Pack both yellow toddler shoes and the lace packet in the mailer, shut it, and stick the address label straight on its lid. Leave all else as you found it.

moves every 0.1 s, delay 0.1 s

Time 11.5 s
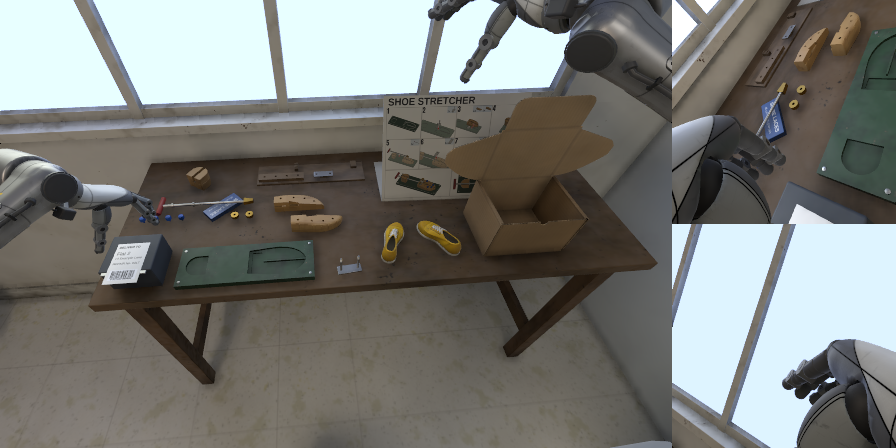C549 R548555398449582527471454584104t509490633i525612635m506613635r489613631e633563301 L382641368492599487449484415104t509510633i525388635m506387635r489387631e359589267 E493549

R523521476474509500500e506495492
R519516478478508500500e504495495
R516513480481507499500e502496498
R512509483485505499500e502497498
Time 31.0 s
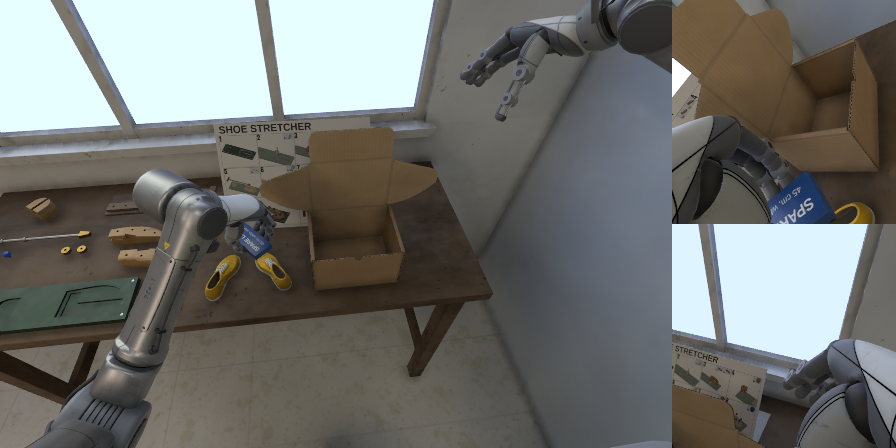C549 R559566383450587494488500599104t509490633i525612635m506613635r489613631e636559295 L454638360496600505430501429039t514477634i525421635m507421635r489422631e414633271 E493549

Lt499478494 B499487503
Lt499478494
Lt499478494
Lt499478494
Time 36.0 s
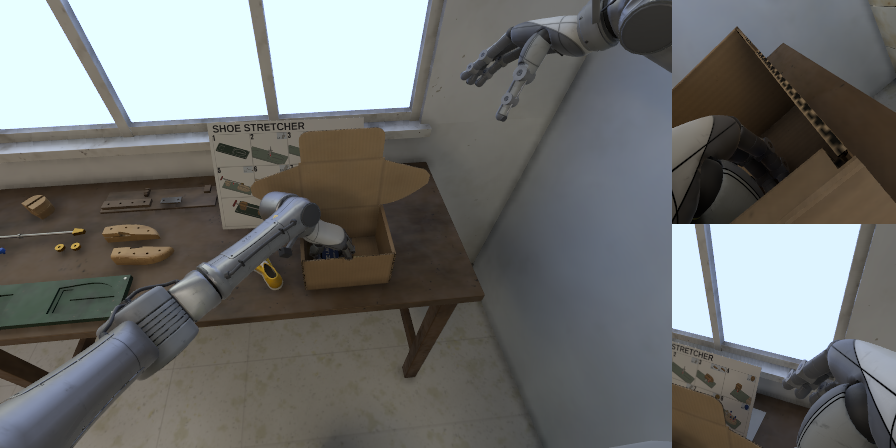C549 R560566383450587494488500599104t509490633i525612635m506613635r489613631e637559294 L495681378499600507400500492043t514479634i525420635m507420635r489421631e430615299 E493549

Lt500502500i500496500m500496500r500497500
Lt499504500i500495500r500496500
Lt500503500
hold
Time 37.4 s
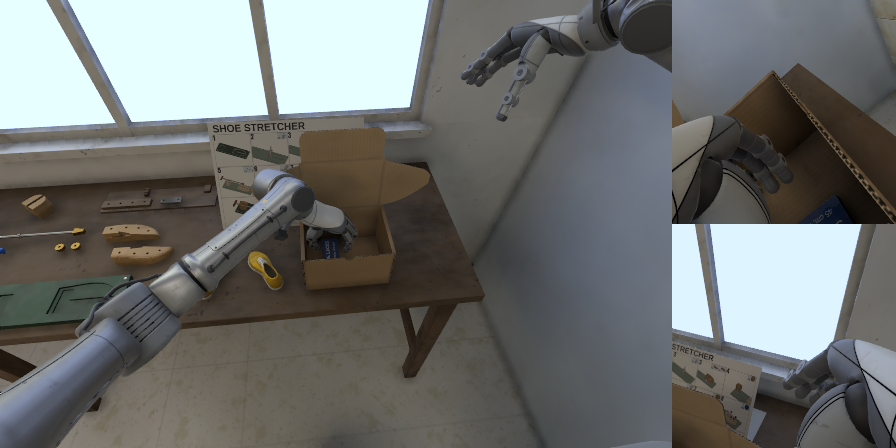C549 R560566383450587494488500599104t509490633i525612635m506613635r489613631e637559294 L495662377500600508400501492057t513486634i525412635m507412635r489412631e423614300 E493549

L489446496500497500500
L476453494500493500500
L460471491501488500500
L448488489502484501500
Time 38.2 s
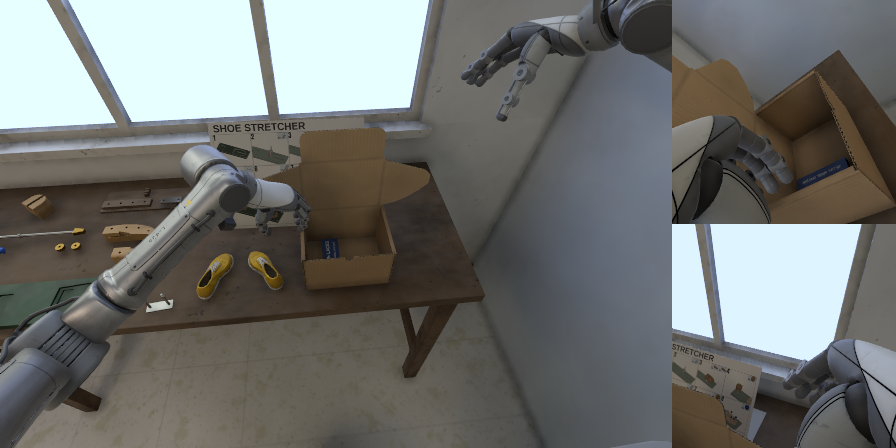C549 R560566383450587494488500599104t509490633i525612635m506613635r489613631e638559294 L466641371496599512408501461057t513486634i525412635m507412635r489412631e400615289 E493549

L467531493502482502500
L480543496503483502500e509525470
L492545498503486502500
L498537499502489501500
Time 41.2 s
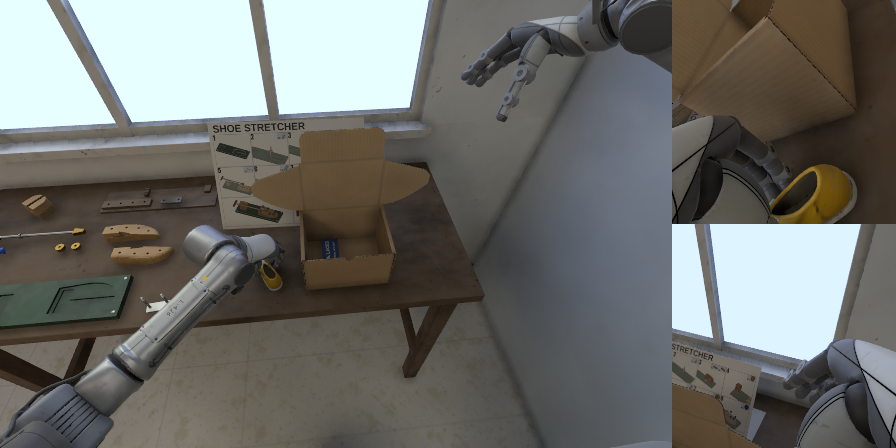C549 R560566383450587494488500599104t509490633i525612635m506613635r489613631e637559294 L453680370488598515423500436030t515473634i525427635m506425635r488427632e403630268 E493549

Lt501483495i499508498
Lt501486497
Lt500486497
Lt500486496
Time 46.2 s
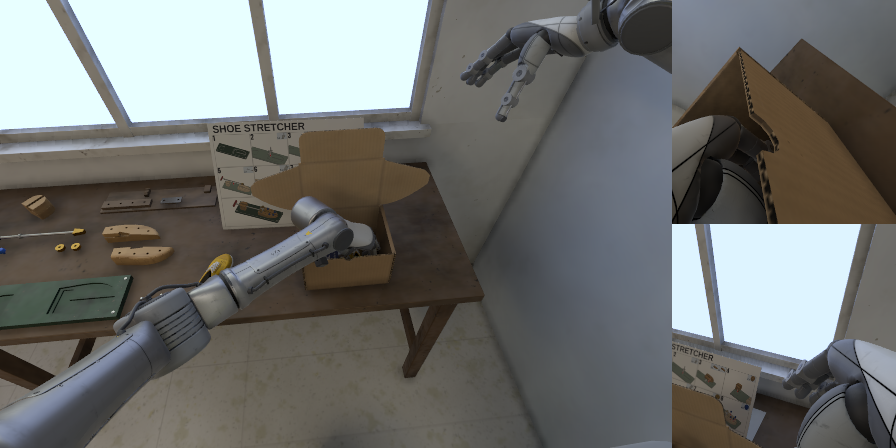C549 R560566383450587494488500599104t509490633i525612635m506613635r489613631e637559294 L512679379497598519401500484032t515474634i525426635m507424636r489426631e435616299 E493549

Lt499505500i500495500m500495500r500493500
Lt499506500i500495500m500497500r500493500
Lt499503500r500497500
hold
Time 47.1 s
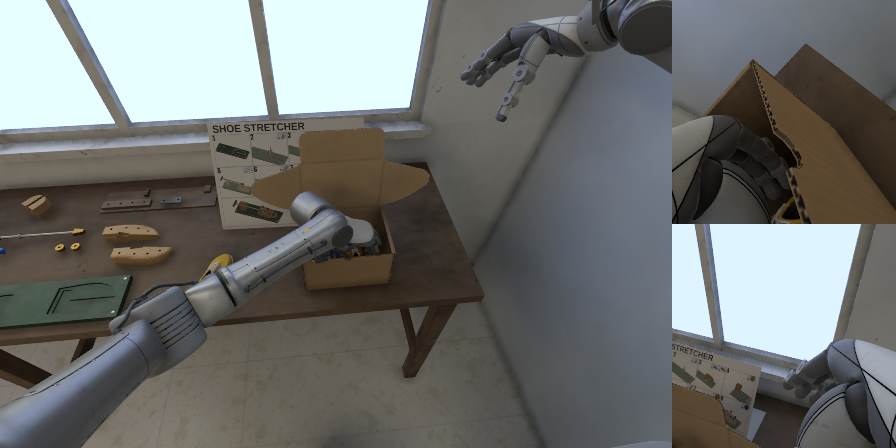C549 R560567383450587494488500599104t509490633i525612635m506613635r489613631e637559294 L512673378497598520401500484046t514480634i525418635m506418636r489418631e432615300 E493549

L499445496
L498445496
L489450496499501500500
L477457494499503500500
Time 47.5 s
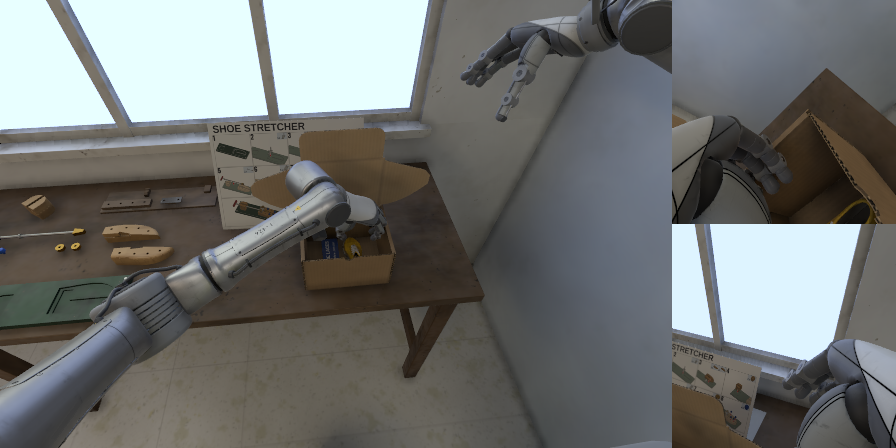C549 R560566383450587494488500599104t509490633i525612635m506613635r489613631e637559294 L512652378497598520401500484057t513486634i525412635m507413636r489411631e427610303 E493549

L461472493500506500500
L450488492499507500500
L444498491499507500500
L444500491499508500500
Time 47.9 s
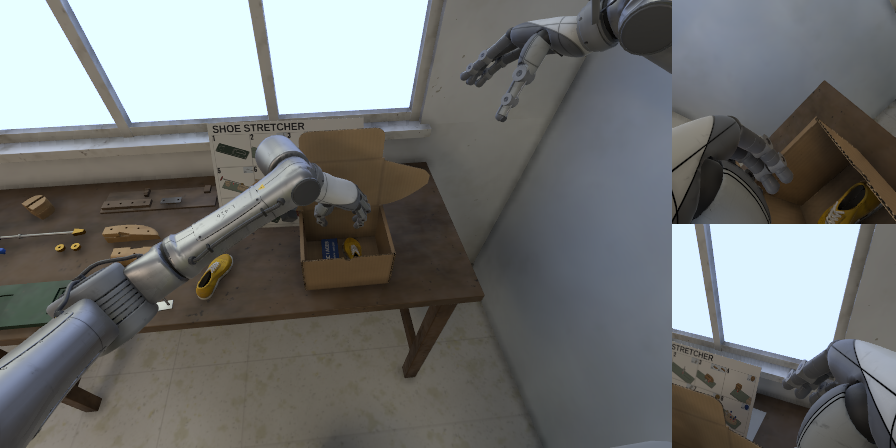C549 R560566383450587494488500599104t509490633i525612635m506613635r489613631e637559294 L498640375498598520400500490057t513486634i525412635m507413636r489411631e414607303 E493549

L445501491499508500500
L445501492499508500500
L444502491499508500500
L444502491499508500500
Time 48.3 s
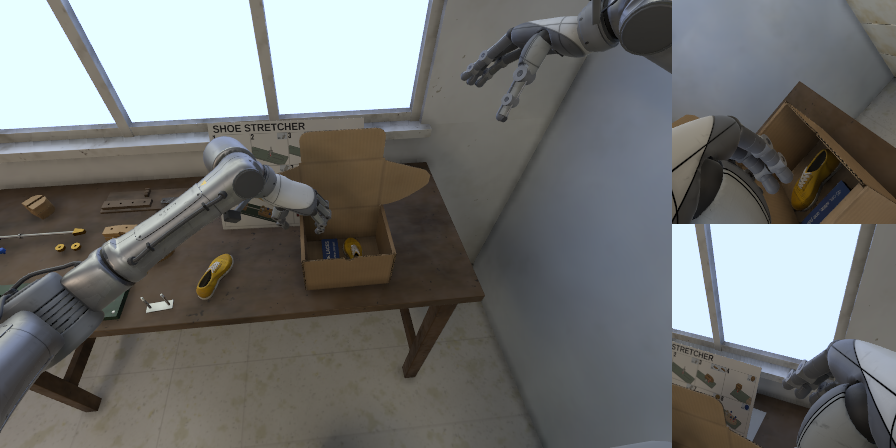C549 R560566383450587494488500599104t509490633i525612635m506613635r489613631e637559294 L476640372500598520400500501057t513486634i525412635m507413636r489411631e397604297 E493549

L444502491499508500500
L444504492499507500500
L446509492499507500500
L447516492499507500500
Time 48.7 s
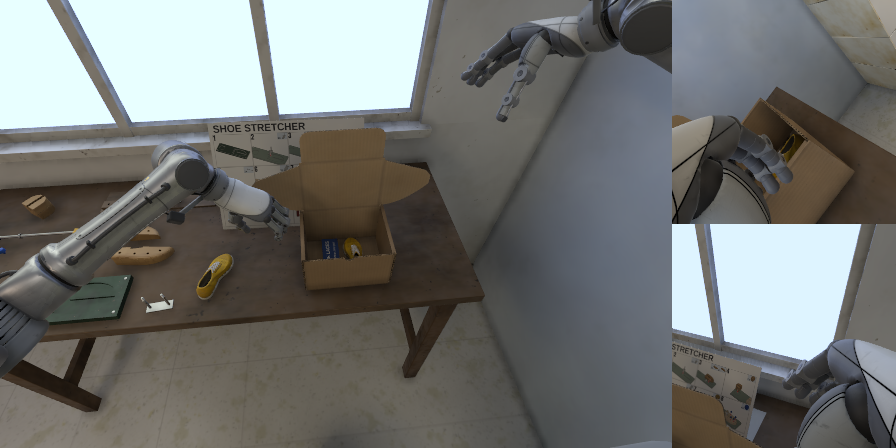C549 R560566383450587494488500599104t509490633i525612635m506613635r489613631e638559294 L454641369503598520401500512057t513486634i525412635m507413636r489411631e384600290 E493549

L450523493499507500500
L453528493500507501500
L456531494500506501500
L458531494500506500500
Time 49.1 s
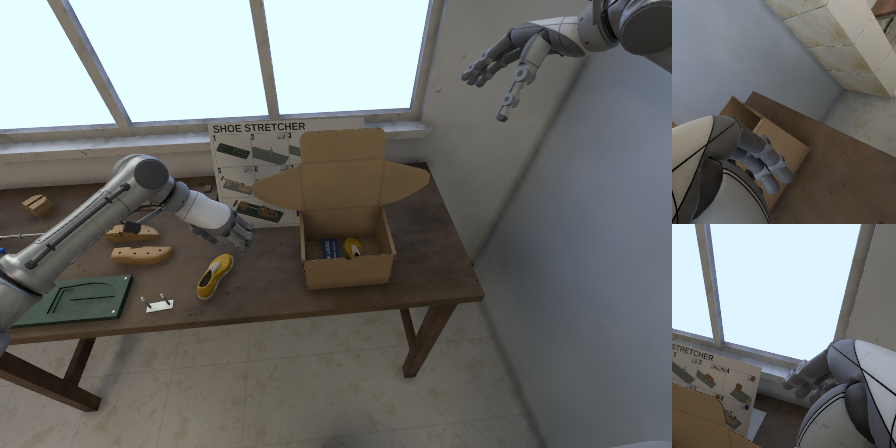C549 R560566383450587494488500599104t509490633i525612635m506613635r489613631e638559294 L434650366505598519403501522057t513486634i525412635m507413636r489411631e377599284 E493549

L465526495500505500500
L473520496500504501500
L485510497
hold
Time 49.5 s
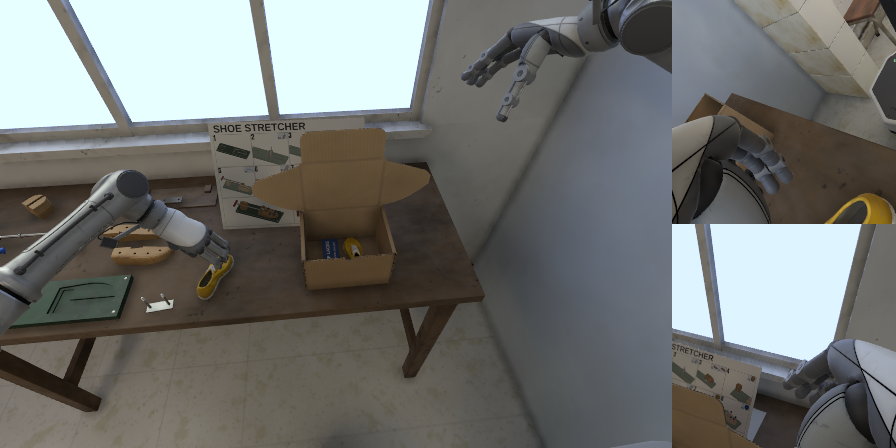C549 R560566383450587494488500599104t509490633i525612635m506613635r489613631e638559294 L419662365507598519404501529057t513486634i525412635m507413636r489411631e375600282 E493549

hold
L500499499
L500499499500500500500
hold
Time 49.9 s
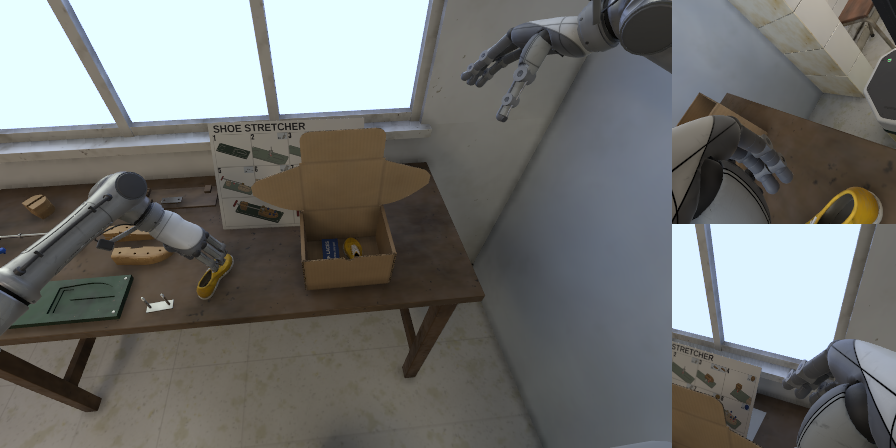C549 R560566383450587494488500599104t509490633i525612635m506613635r489613631e638559294 L418663364506598519405500530057t513486634i525412635m507413636r489411631e375600282 E493549

L500505499
L500516500500499500500
L501525500
L501528500500499500500
L500528500500499500500
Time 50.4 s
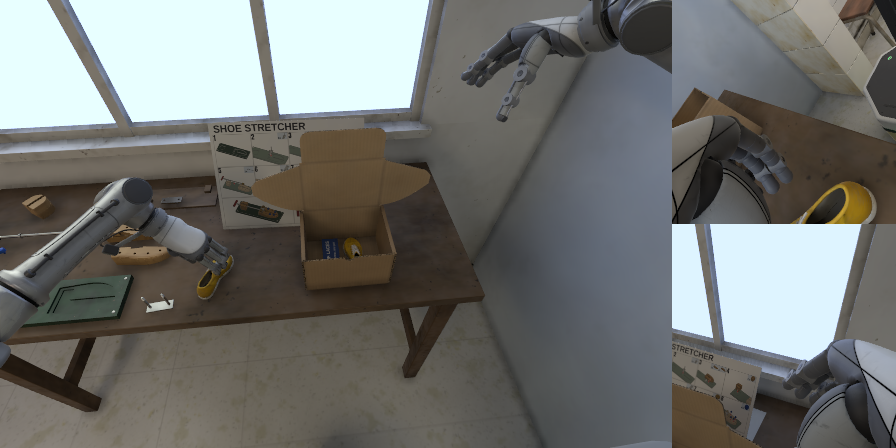C549 R560566383450587494488500599104t509490633i525612635m506613635r489613631e638559294 L418669365506598518404501529057t513486634i525412635m507413636r489411631e378602282 E493549

L501526500
L500519499500499501500
L500509498
hold
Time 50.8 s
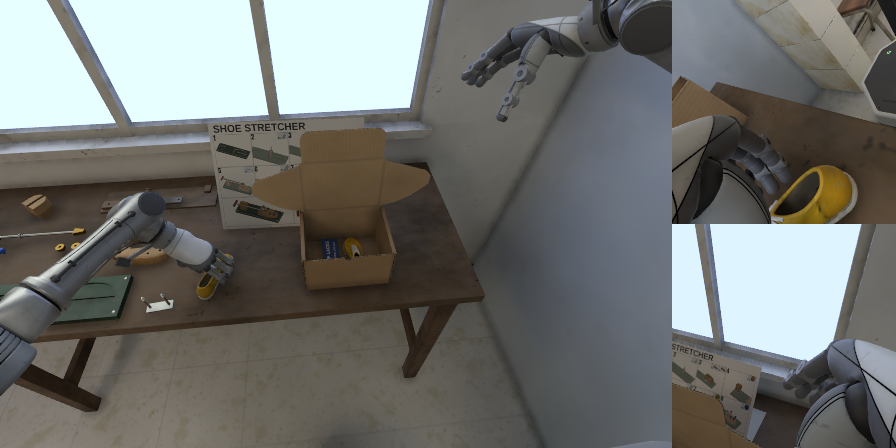C549 R560566383450587494488500599104t509490633i525612635m506613635r489613631e638559294 L419679365506598518404501528057t513486634i525412635m507413636r489411631e382606284 E493549

hold
hold
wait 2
L500499500
hold
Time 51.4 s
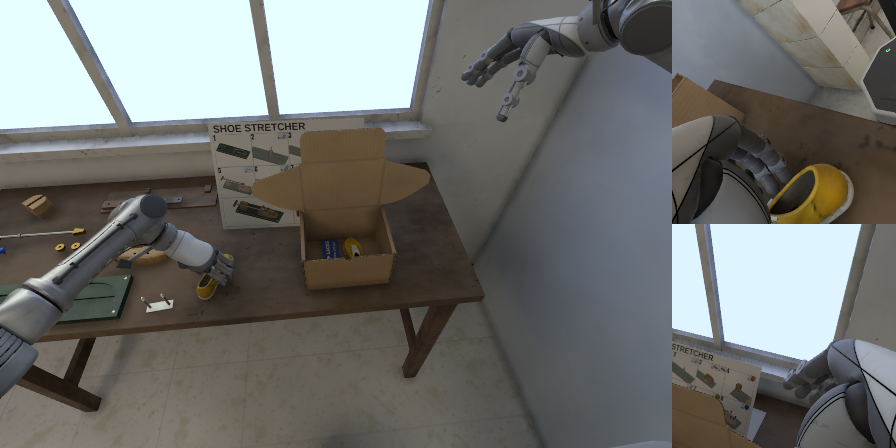C549 R560566383450587494488500599104t509490633i525612635m506613635r489613631e638559294 L419680365505598518404500528057t513486634i525412635m507413636r489411631e382606283 E493549

hold
hold
Lt501495500i500504500m500504500r500503500
Lt501492500i500507500m500507500r500507500
L500499499t502489500i500510500m500510499r500510500
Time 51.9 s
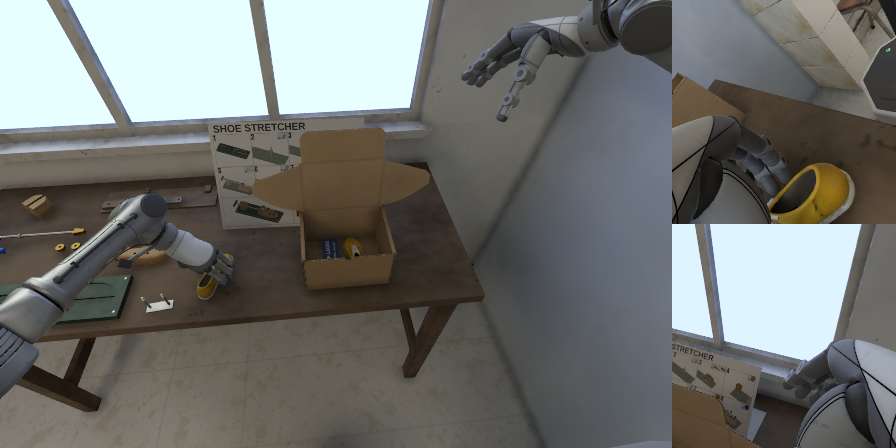C549 R560566383450587494488500599104t509490633i525612635m506613635r489613631e638559294 L419680365505598518404500528053t513483634i525414635m507415636r489413631e383606284 E493549

Lt502489500i500510500m500511499r500511500
Lt502490500i500511500m500511500r500511500
Lt501491500i500511500m500511500r500511500
Lt500498499i499500499m500500499r499500500
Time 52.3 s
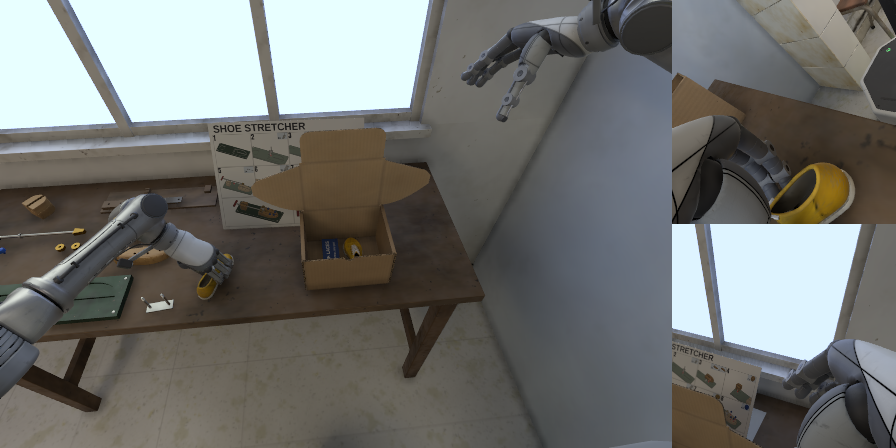C549 R560566383450587494488500599104t509490633i525612635m506613635r489613631e638559294 L419680365505598518404500528031t515474634i525427635m507426636r489425631e383606284 E493549

Lt501488496i499502498m499500498r500502499
Lt502478493i499506497m499502497r500503499
Lt502479494i499509498m500505498r500503499
Lt501480495i499511498m500508498
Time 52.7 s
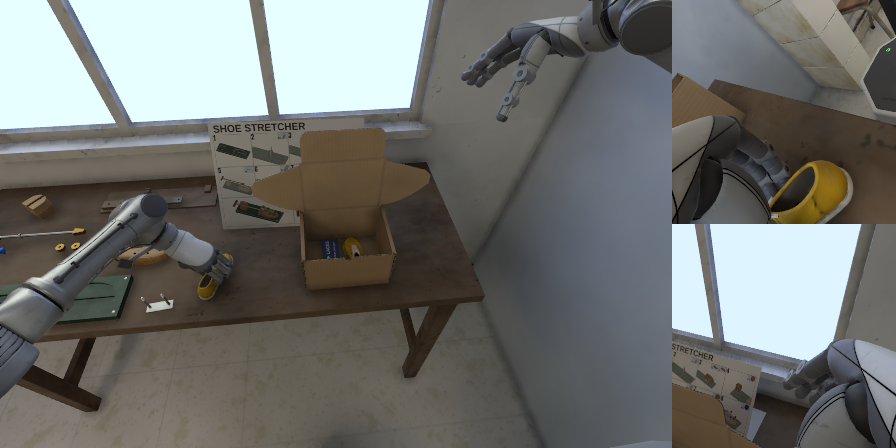C549 R560566383450587494488500599104t509490633i525612635m506613635r489613631e638559294 L419680365505598518404500528029t515471633i525427635m506425635r488425631e383606284 E493549

Lt500487497i499507499m500506499
Lt500487497r500502499
Lt500487497
Lt500486496
L500492499500499500500t500486496
L500478499500498500500t500486496r501501500
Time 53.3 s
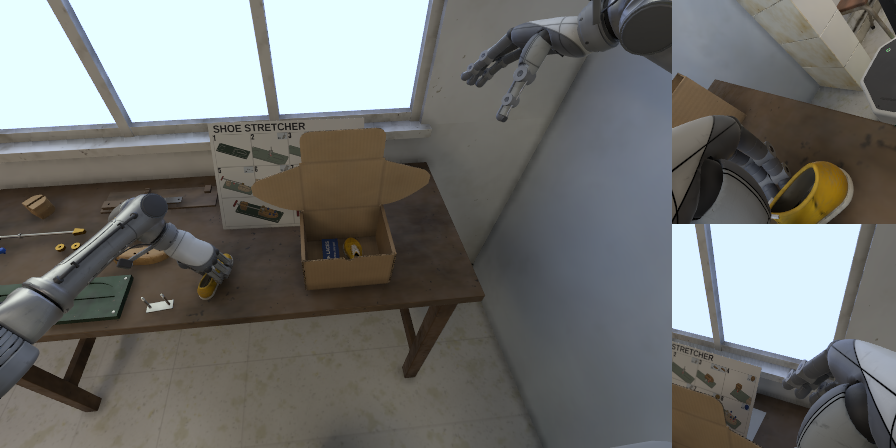C549 R560566383450587494488500599104t509490633i525612635m506613635r489613631e638559294 L419680365505598518404500528029t515472634i524428635m506426635r488425631e383606284 E493549

L500464499501496500500t500487497
L499453498501495500500t500487497
L500448498500494499500t500484496i500508498m500506498r500502500
L502446499499494499500t500482495i500509497m500507497
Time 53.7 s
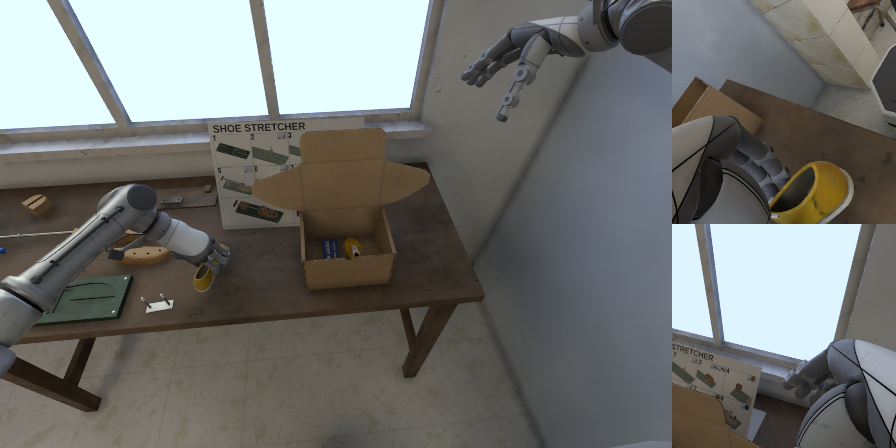C549 R560566383450587494488500599104t509490633i525612635m506613635r489613631e638559294 L419667365504598519403499523029t515472634i524428635m506426635r489425631e377603280 E493549

L510449500499493499500t500480494i499510497r500503499
L520453502500493500500t500480494
L532463503500493500500t500480495
L543475504500494499500t500480495r500502500
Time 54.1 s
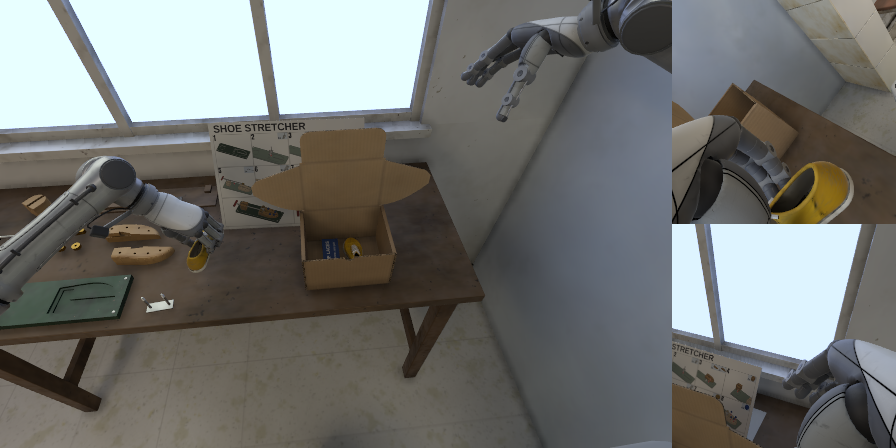C549 R560566383450587494488500599104t509490633i525612635m506613635r489613631e638559294 L423646366502598519401500513028t515472633i524428635m507426635r489426631e372597280 E493549

L550487505500494499500t500480494
L552495506500495500500t500480494
L553498506500495500500t500480494r500503499
L553499505501496499500t500480494
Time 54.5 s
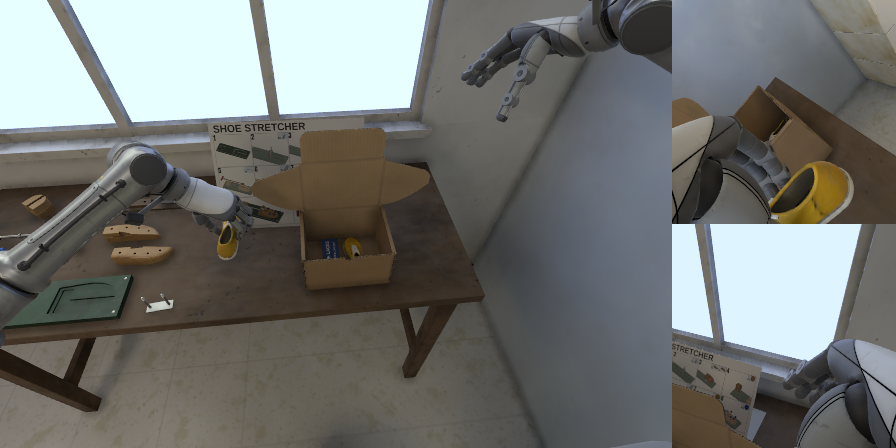C549 R560566383450587494488500599104t509490633i525612635m506613635r489613631e638559294 L442640368501598518400500505028t515472634i524428635m507426635r489425631e378599286 E493549

L553499505501496499500t500480494m499507498
L553499505501495500500t499480494i500509498
L553499505501495500500t499480494
L553499506501495499500t499480494
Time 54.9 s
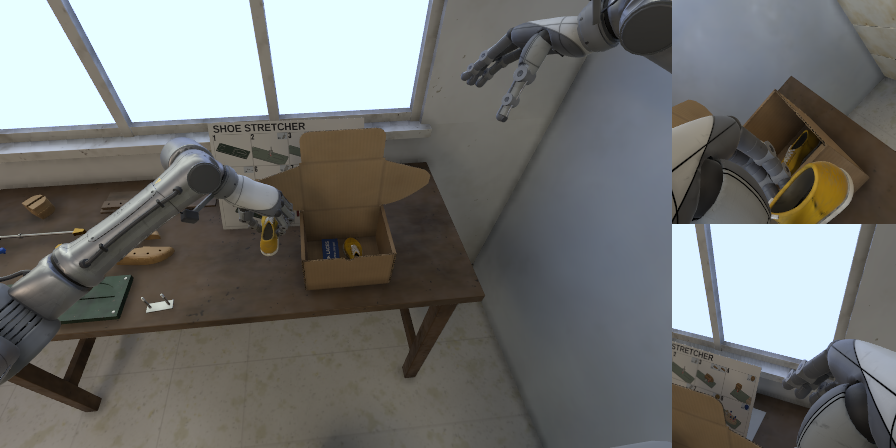C549 R560566383450587494488500599104t509490633i525612635m506613635r489613631e638559294 L461640371500598518400500499028t515472634i524428635m506426635r489426631e389603293 E493549

L552500505501496499500t499480494m500508497
L551499505501496500500t499480494
L545499504501496500500t499480494
L537499504501496500500t499480494
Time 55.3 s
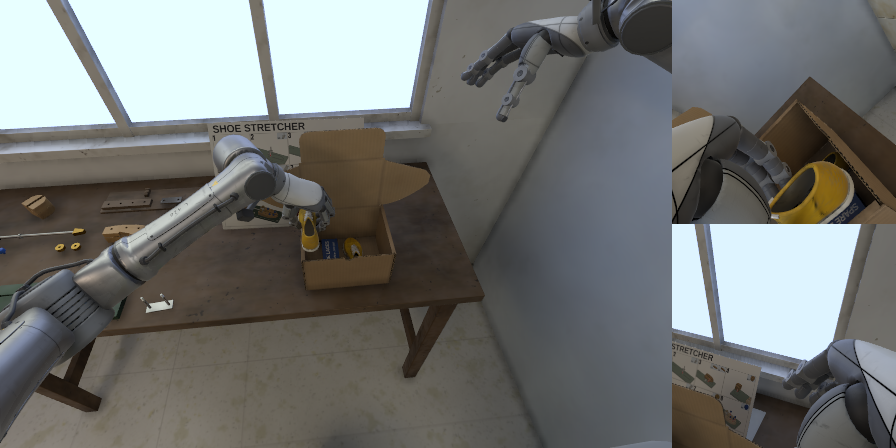C549 R560567383450587494488500599104t509490633i525612635m506613635r489613631e637559294 L486640374498598518400500491029t515472634i525428635m506426635r489426631e404605300 E493549

L524499502t499480494
L510498500t499480494
Lt499480494
Lt499480494
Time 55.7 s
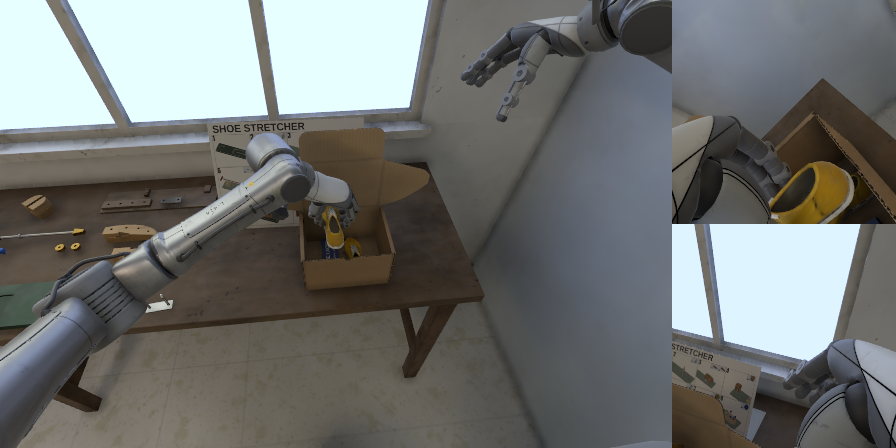C549 R560567383450587494488500599104t509490633i525612635m506613635r489613631e637559294 L496640375497598519401500488029t515472634i525428635m507426635r489426631e412605304 E493549

Lt499480494
Lt498480494
L500501499t498480494
L498512501t498480494
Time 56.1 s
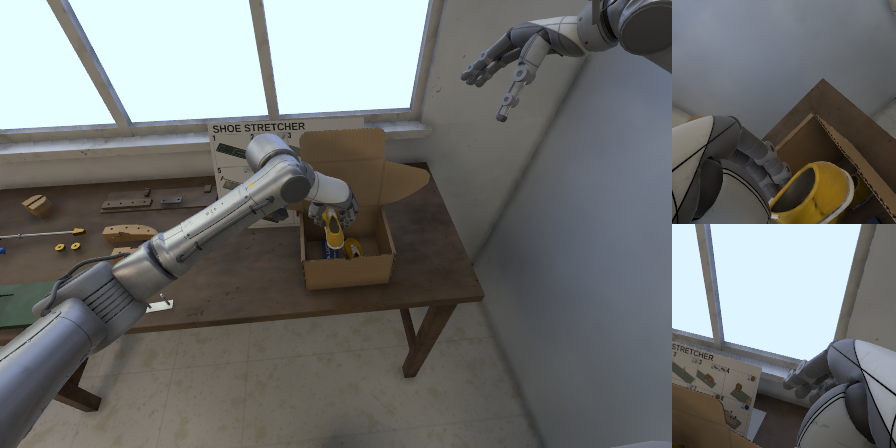C549 R560566383450587494488500599104t509490633i525612635m506613635r489613631e637559294 L497640375498598519401500488029t515472634i525428635m507426635r489426631e412606304 E493549

L496525503499501499500t498480494
L496536503t498480494
L498541501t498480494
L499544498501500500500t498480494
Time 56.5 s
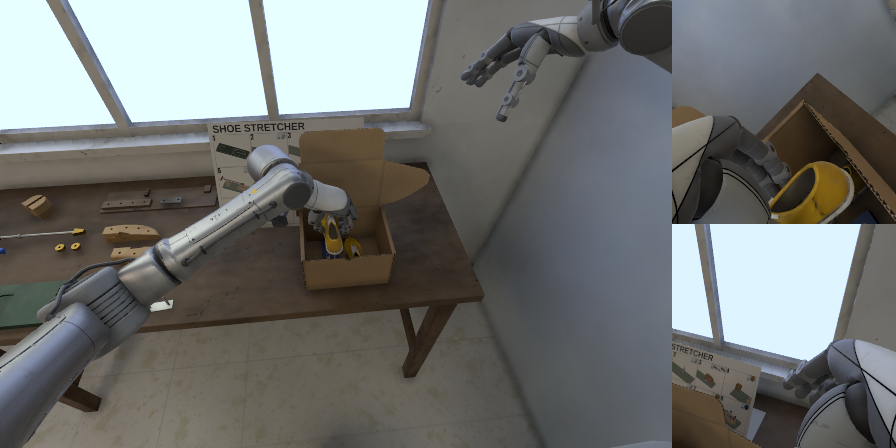C549 R560566383450587494488500599104t509490633i525612635m506613635r489613631e637559294 L496649377499598518401501489029t515472634i525428635m507426635r489426631e414608302 E493549

L499542498t498480494
L499538497t498480494
L499533498t498480494
L499527498t498480494
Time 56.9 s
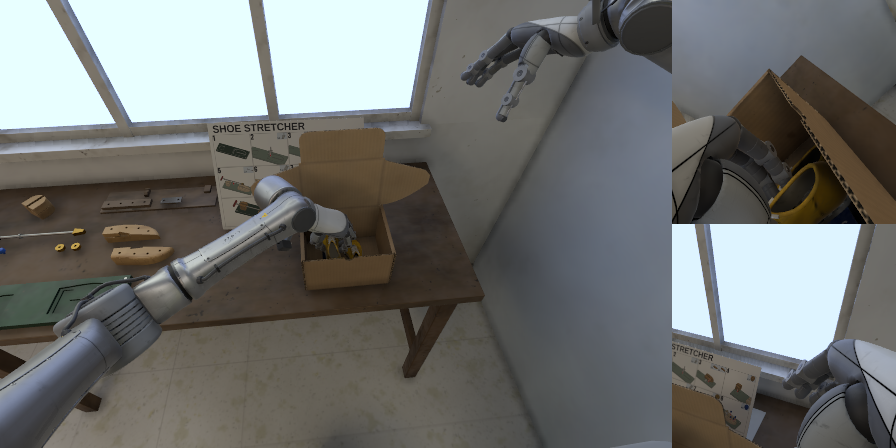C549 R560566383450587494488500599104t509490633i525612635m506613635r489613631e637559294 L496665377498598518401500489029t515472634i525428635m507426635r489426631e417613298 E493549

L499520499t498480494
L499510499t498480494
Lt498480494
L499500498t498480494r500502500
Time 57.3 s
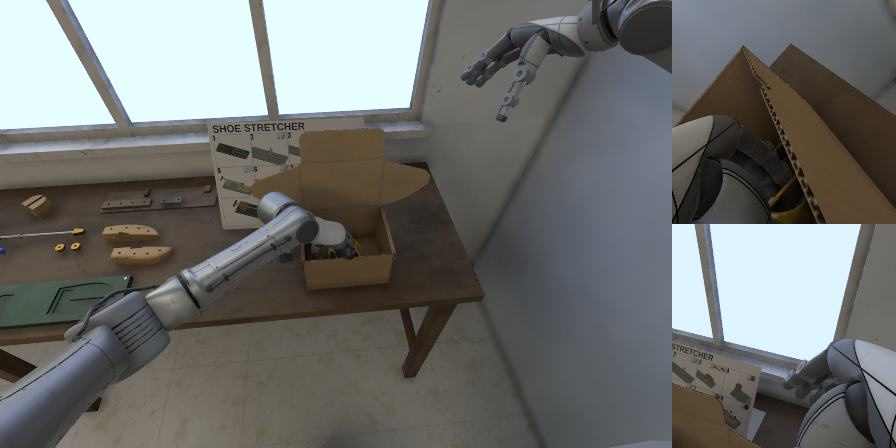C549 R560566383450587494488500599104t509490633i525612635m506613635r489613631e637559294 L496675377499598518401501489028t515472634i525428635m507426635r489426631e420615297 E493549

Lt498480494
Lt498485496i499507498m500506498
Lt499495499i500502500m500502500r500501500
Lt500501500i500499500m500499500r500500499
Lr500499500
Li500499500m500499500
Lt500501500i500499500m500499500r500498500
Lt500503500i500497500m500497500r500496500
Lt499505500i500493500m500495500r500493500
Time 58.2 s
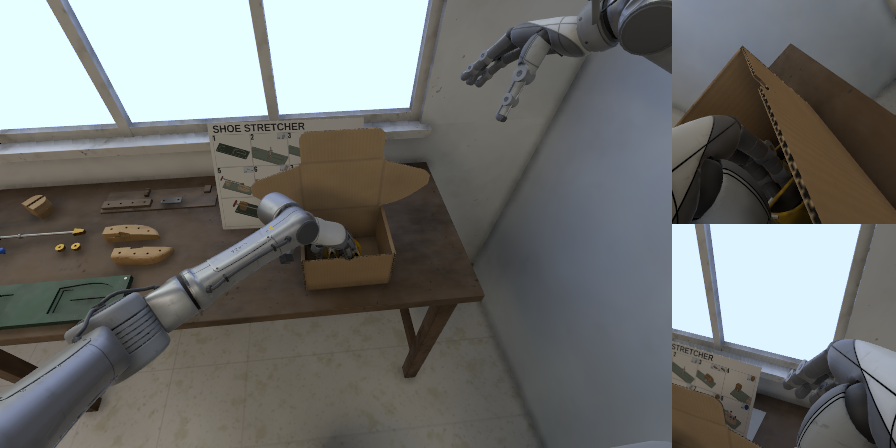C549 R560566383450587494488500599104t509490633i525612635m506613635r489613631e637559294 L496676377499598519401501489033t515474634i525426635m507424635r489424631e420616297 E493549

Li500494500
Lm500498500r500498501
hold
hold
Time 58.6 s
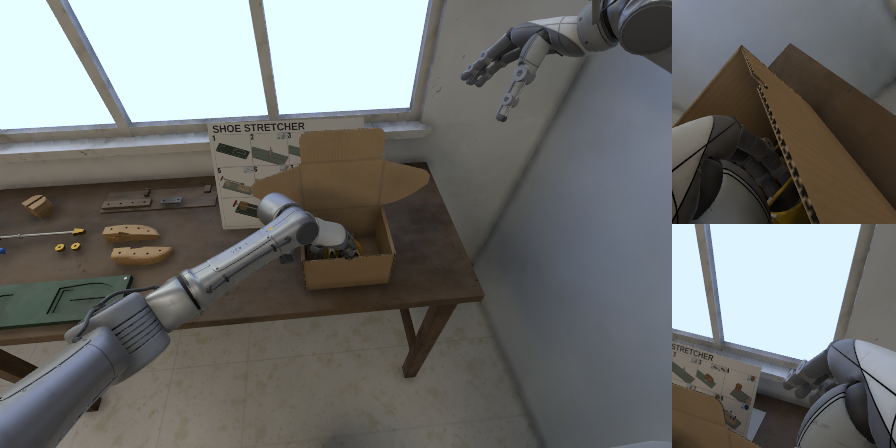C549 R560566383450587494488500599104t509490633i525612635m506613635r489613631e637559294 L496676376499598518401501489043t514479634i525419635m507420635r489418632e420616297 E493549

L499499499r500501500
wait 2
R498511506t500501500i500498500m500498500r500498500 L500484498t500499500i500501500m500502500r500502500
R496525513t501505501i500495501m500495500r500495500 L500467498t501496500i500504500m500505500r500505500
R494538520t501508501i500492500m500492500r500492500 L500453498
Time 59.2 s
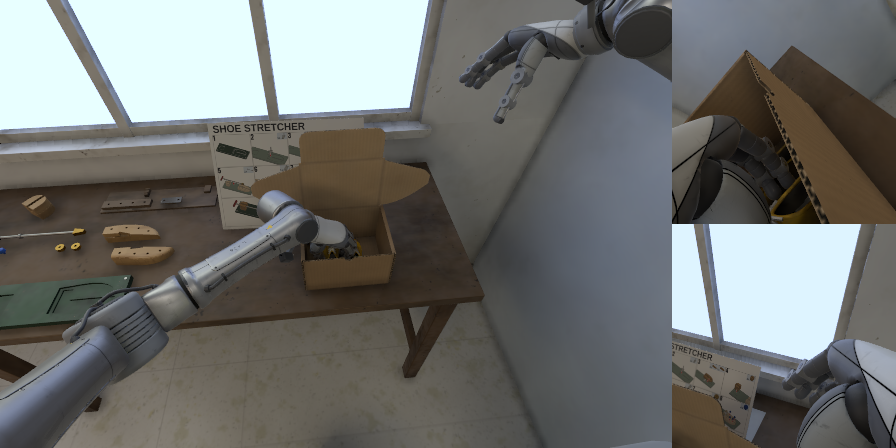C549 R560568384450587494488500599104t509490633i525611635m506612635r489613631e637560295 L496674376499598518401501489043t514479634i525420635m507420635r489419632e419615297 E493549

R494543524t502510500i500491500m500490500r500490500 L499447498t500499500i500501500m499500500
R493546526t502510500i500490500m500489500r500489500 L498443497499499500500t500492499i499504500m500502500
R493547526t502510500i500490500m500489500r500489500 L496443498498498499500t500499500i500502500m500501500
R493547526t502510500i500490500m500489500r500490500 L490449498497493497500t500495500i500503500m500502500
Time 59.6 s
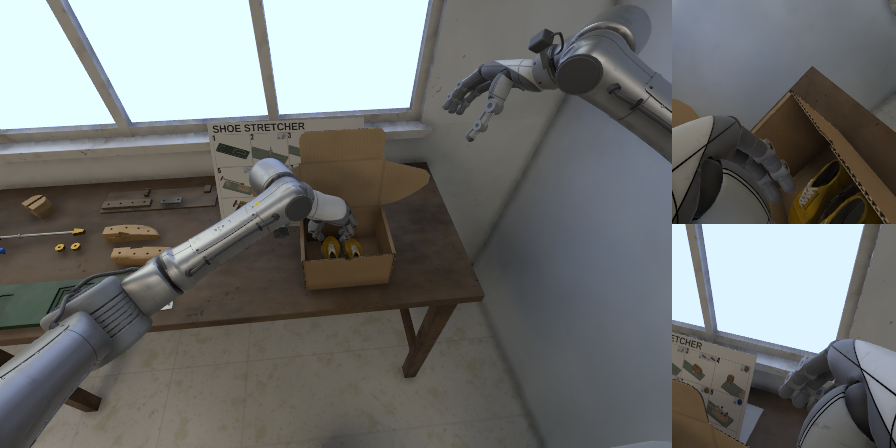C549 R558585393450586493488501599082t511502634i525600635m506601635r489601631e632570299 L496653376498598519401501488035t514475634i525423635m506423635r489424632e414610300 E493549

R493547525t502510500i500490500m500489500r500490500 L482455499495488495500t500502501i500499500m500499500
R490547521t502510500i500490500m500489500r500490500 L476466499494484493500m500499500
R486546516t502510500i500489500m500489500r500489500 L475474499494483493500
R484540508t502510500i500489500m500490500r500489500 L474479499494482493500
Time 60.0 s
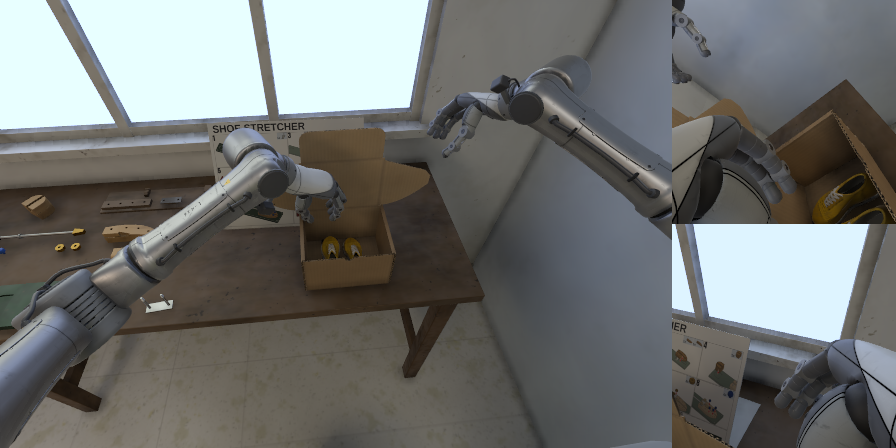C549 R554608405450586493488501599053t513516634i525585636m506585635r489586631e624581304 L489634375503599512405507470033t515473634i525424635m506424635r489424632e407606301 E493549

R484530501t501508500i500495500m500495500r500495500 L475480499494482493500t500501500
R490517498t500502500i500496500m500496500r500496500 L475480500494483493500
Rt500502500 L475480499494483493500e492505491
Rt500503499i500496499 L474481499494483493500
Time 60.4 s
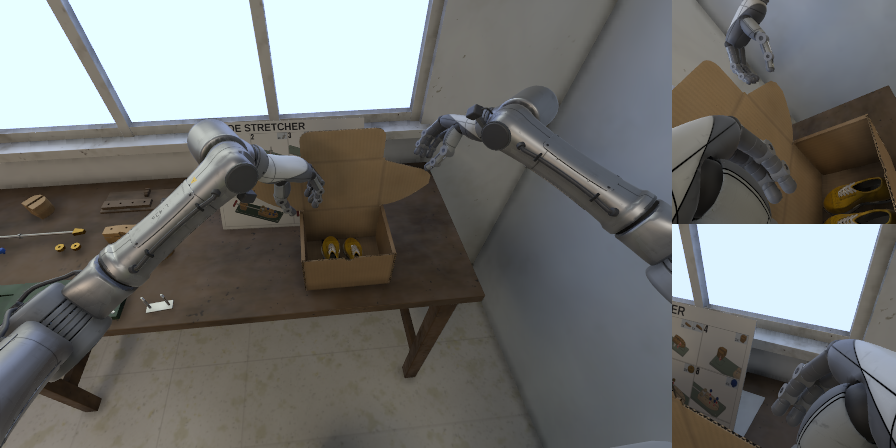C549 R550619406450587494488500599037t514524634i525577636m506577635r489577631e619589305 L479626375511599506416513447034t514474634i525424635m506424635r489424632e401608296 E493549

Rt500500501i500499500 L475482500495483493500
Rt500501500i500499500 L476482502495483494500
Rt500506499i500497499m500498499 L477484503494482493500
Rt500501500i500501500m501500500 L477485505494482493500
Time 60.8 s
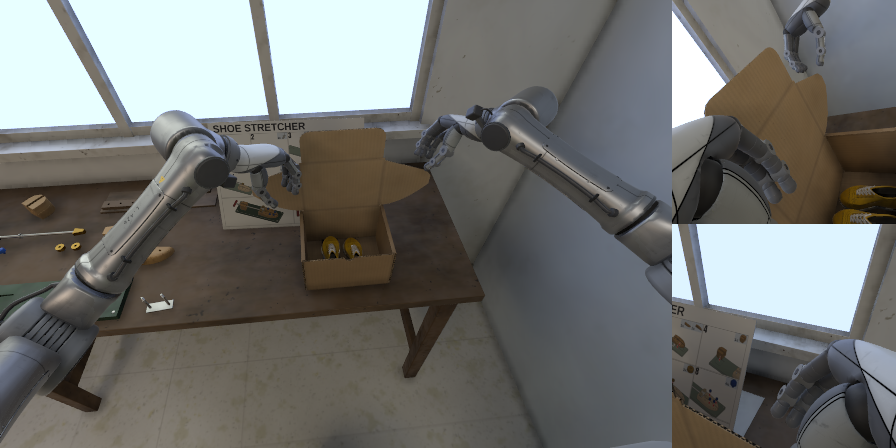C549 R550619406450587494488500599034t514525634i525575635m506576635r489576631e619589305 L469618376520598502434515427034t514474634i525424635m506424635r489424632e397610292 E493549

Rm500501500 L478487506494483493500
L479489508494483494500
L481491510495483494500
L482492512495483493500
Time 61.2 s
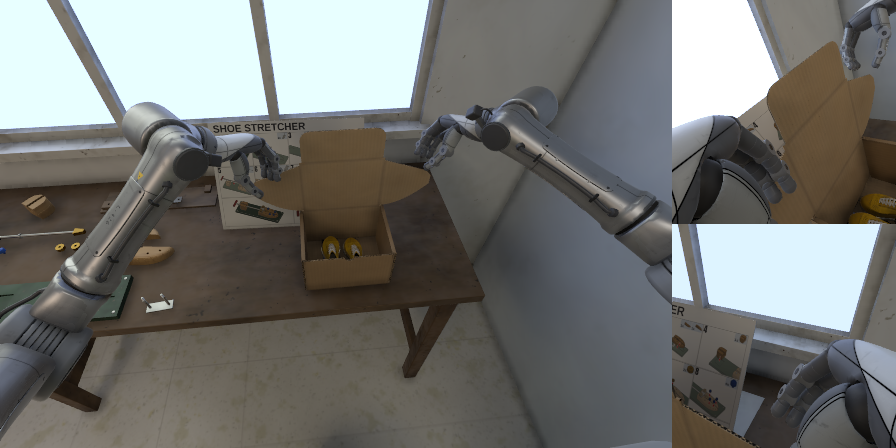C549 R550619406450587494488500599033t515526634i525576635m506576635r489576631e619589305 L461613379530595500456513411034t514474634i525424635m506424635r489424632e396611290 E493549

L483494513495483493500
L483495514494483493500
L484495515494482494500
L484495515495482494500
